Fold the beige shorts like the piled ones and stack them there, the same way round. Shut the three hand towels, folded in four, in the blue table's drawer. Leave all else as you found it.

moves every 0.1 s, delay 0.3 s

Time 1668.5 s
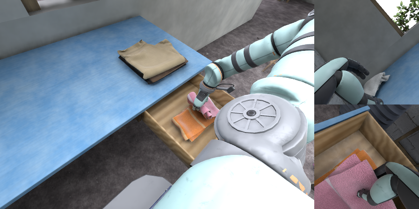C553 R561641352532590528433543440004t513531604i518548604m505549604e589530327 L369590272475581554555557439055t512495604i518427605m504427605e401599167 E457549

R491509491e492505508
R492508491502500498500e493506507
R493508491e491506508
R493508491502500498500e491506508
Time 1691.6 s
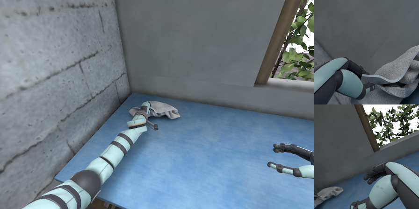C535 R570583308431534564568500573051t512507605i518571605m503571605e617593201 L483621417512569571489572432001t514464602i518451605m504450604e440605305 E520529

L502478502503503499500
L503476501503502500500
L503476501502502500500
L502478501502503499500
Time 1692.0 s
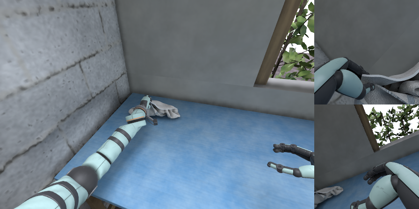C535 R570583308431534564568500573051t512507605i518571605m503571605e617593201 L485613418515567573487574435001t514464602i518451605m504450604e438603307 E520529

L501483501
L501489500501501500500
hold
hold
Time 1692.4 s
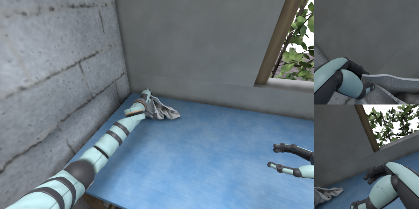C535 R570583308431534564568500573051t512507605i518571605m503571605e617593201 L486604419517565574485576437001t514464602i518451605m504450604e435600309 E520529

hold
hold
hold
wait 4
L499490499
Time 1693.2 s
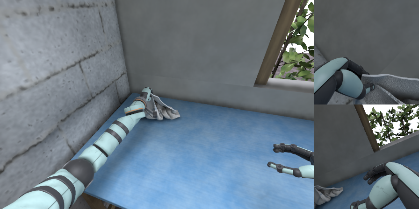C535 R570583308431534564568500573051t512507605i518571605m503571605e617593201 L486603419518564574485576437001t514464602i518451605m504450604e435599309 E520529

L499481499501501500500e492490506
L500472498501503500500
L501464497501503499500
L502463496501503499500
L503464496501504500500
